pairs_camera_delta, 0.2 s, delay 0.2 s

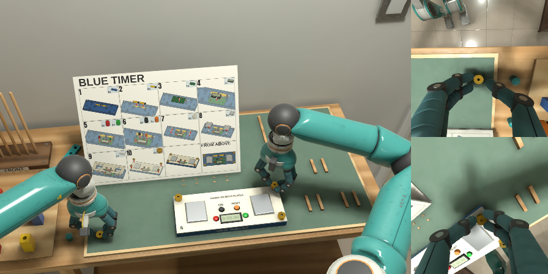R 179 120 1136, 2 68 73, 89 33 -33, 10, tips 0 -13 145, 12 14 146, -12 14 146. L -265 228 1061, 2 67 75, -100 5 -3, 21, tips 0 20 146, 12 -19 147, -12 -18 147. Base. Camera 985, 1 -67 -74

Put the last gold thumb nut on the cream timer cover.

R: position x=+0 y=+6 z=+7 rotation rx=-0.2 ry=-0.1 rz=+0.1 grip=-10 thumb thumb_x=+0 thumb_y=+7 thumb_z=-3 index index_x=+0 index_y=-5 index_z=-2 middle middle_x=+0 middle_y=-6 middle_z=-2 | L: position x=-1 y=+11 z=+11 grip=-1 thumb thumb_x=+0 thumb_y=+0 thumb_z=+0 index index_x=+0 index_y=+0 index_z=+0 middle middle_x=+0 middle_y=+0 middle_z=+0 | base forward=+0 left=+0 turn_left=+0.0
